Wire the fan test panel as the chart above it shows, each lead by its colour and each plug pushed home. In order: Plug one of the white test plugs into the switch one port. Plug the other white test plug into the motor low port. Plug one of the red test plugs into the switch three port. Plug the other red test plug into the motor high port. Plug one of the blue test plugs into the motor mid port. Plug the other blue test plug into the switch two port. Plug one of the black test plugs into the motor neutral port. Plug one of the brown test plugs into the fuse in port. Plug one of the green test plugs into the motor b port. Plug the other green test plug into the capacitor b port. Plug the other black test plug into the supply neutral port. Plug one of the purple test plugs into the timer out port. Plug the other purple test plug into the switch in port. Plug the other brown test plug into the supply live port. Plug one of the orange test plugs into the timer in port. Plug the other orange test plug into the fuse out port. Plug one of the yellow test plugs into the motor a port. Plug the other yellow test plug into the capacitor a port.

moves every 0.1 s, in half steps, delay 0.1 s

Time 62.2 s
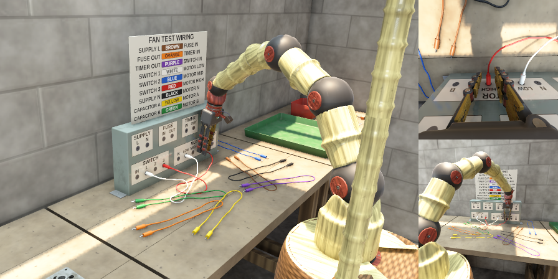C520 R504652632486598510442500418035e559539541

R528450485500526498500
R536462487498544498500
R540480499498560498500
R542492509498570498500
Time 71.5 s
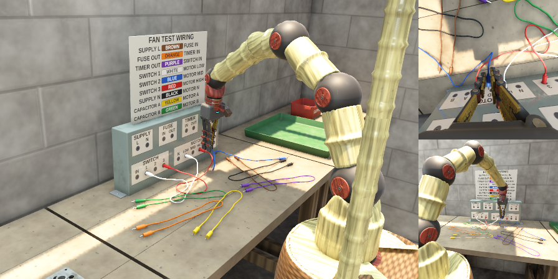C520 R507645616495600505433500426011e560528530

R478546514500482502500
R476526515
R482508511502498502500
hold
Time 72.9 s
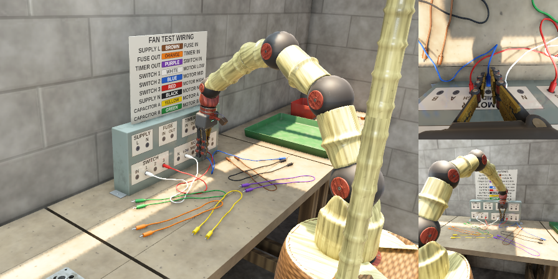C520 R502654619493600505442500419011e555536536

R491496506
R492496503
R494496501
R494496501
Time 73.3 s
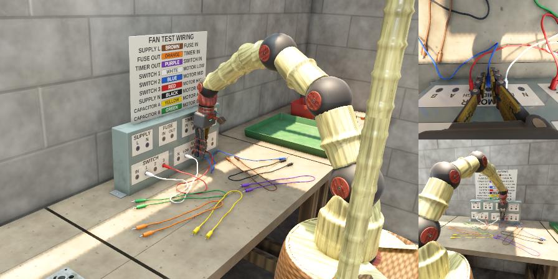C520 R500654621493600505442500419011e554538537

R494494501503500504500
R494494501506500509500
R494492501508500513500
R494490501510500512500
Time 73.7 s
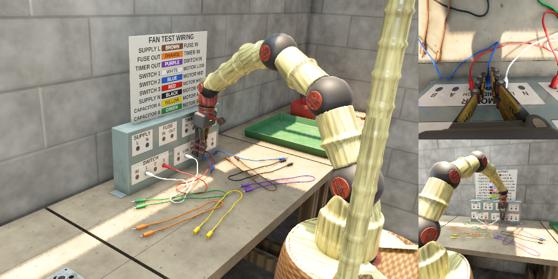C520 R499654622492599506442500419011e554537537

R491488504508500509500
R487488506
R486490511
R484488511
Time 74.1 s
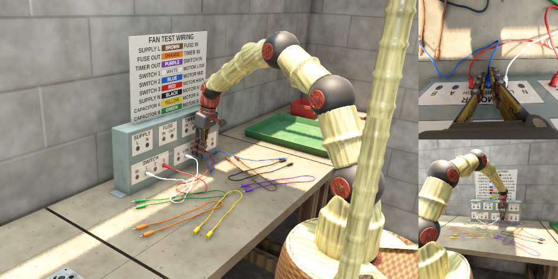C520 R498654622487599509442500419011e556536535

R482488511
R482488511
R485488509
hold
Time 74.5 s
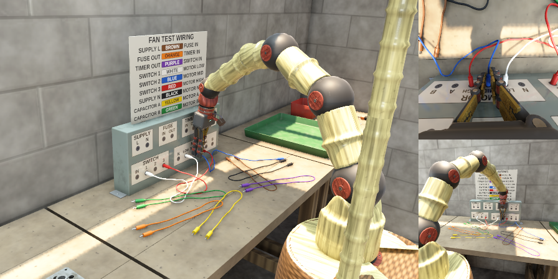C520 R497654623488599508442500419011e554538537

R491490506
R496492501
hold
hold
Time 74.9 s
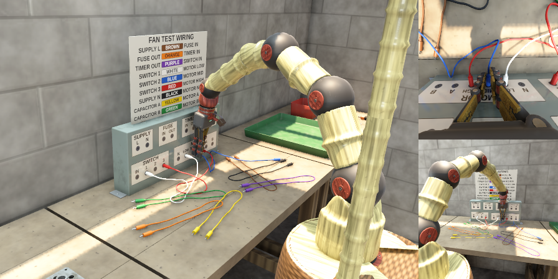C520 R497654623487599509442500419011e555537536

hold
hold
hold
hold
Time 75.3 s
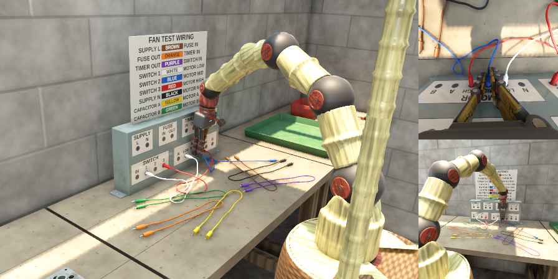C520 R497654623487599509442500419011e555537536

hold
R496492501502500502523
hold
hold
hold
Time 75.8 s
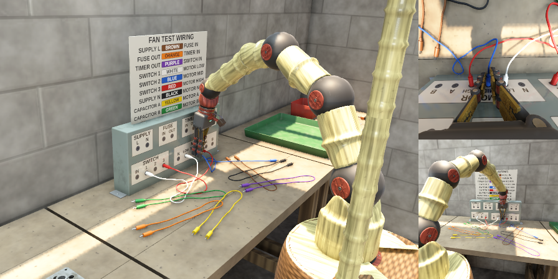C520 R497654623487599509442500419012e555537536

hold
hold
hold
hold
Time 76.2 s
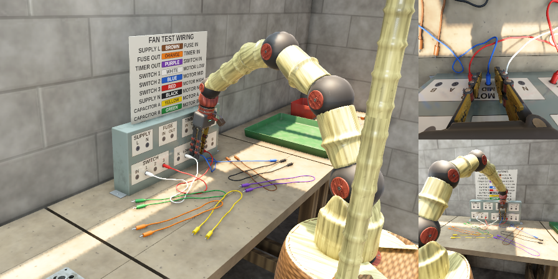C520 R497653623486599510442500419034e555536536

R501494496
R503478493
R511460492500502500500
R526450487500512500500
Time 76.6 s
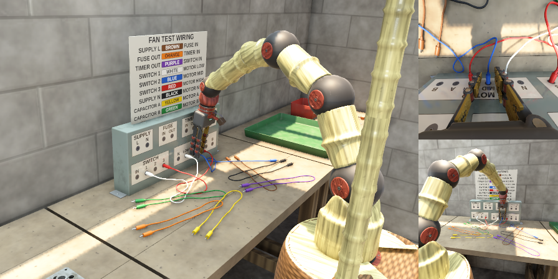C520 R497651623486599510442500419034e556536535

R544452486500526500500
R562466497498544498500
R575484511498558498500
R581498520496566499500
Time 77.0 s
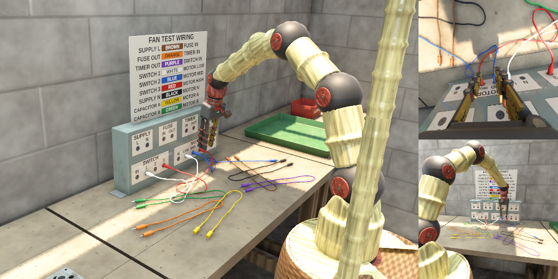C520 R507643622489599512425500434034e561529530

R582500526495568497500
R584498527495570497500
R584496527498572498500
R584496525498572498500
